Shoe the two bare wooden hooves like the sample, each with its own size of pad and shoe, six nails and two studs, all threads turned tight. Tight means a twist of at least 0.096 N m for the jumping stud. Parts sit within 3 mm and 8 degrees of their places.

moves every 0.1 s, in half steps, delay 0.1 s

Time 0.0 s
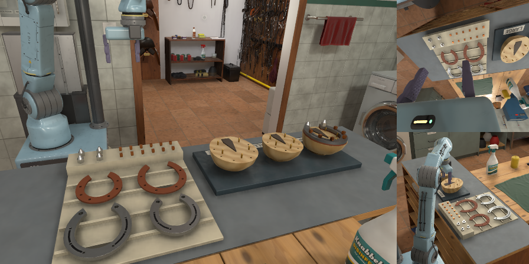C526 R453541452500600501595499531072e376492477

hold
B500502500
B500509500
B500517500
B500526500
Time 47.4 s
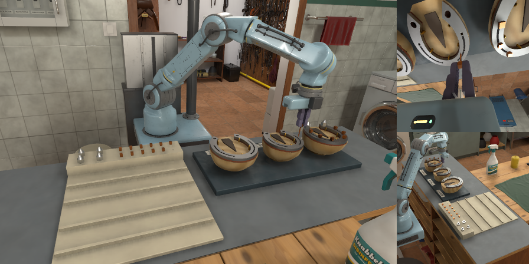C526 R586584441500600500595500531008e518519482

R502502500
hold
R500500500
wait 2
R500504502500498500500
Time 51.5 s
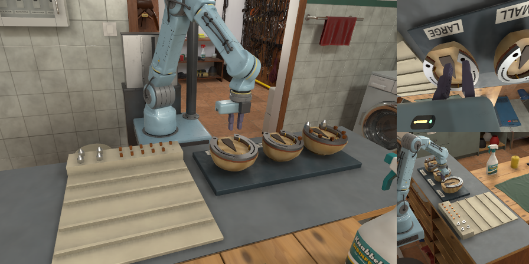C526 R530592448502600500595499532020e482495497

R403512513500500502500
R401518513
R403522513
R404526513
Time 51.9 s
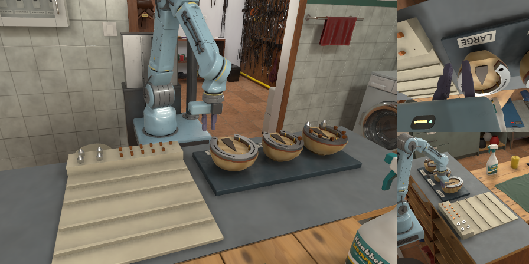C526 R508596450501600500595499532020e473492502

R406526513
R408526512
R412524512
R440522509
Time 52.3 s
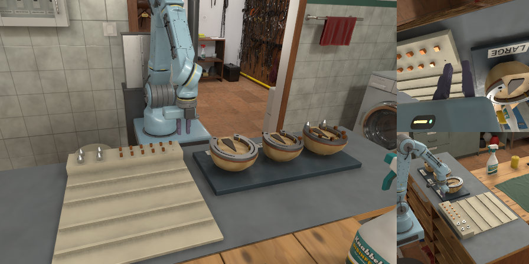C526 R488602453501600500595499531020e467491504

R468520504
R488514501500500502500
R494508500
hold
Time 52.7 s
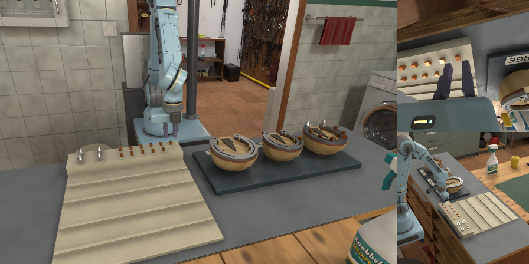C526 R481605454500600500595500531020e467491503

hold
hold
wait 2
R500512500
R500524500
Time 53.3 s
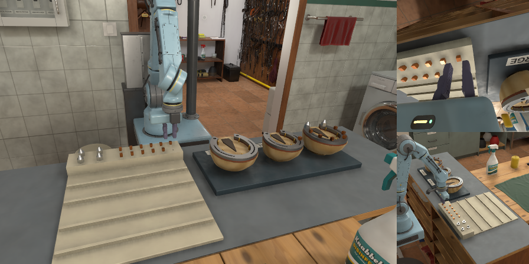C526 R481606454500600500595500531020e467491502

R500524500
R498518500500500500480
R496510500
R496502498
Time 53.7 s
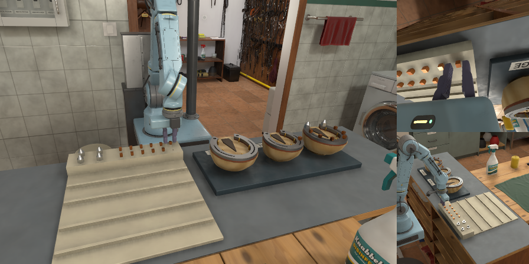C526 R481610454500600500595500532014e468492498

hold
R500500500
hold
hold
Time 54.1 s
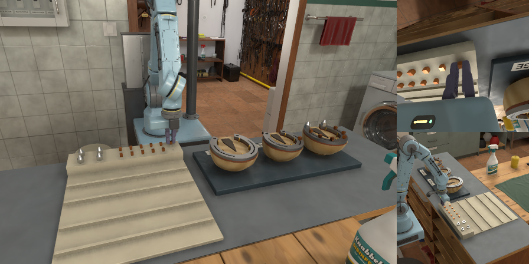C526 R480610453500600500595500532008e468492498

R500476500
R502448500
R506422500
R518412497
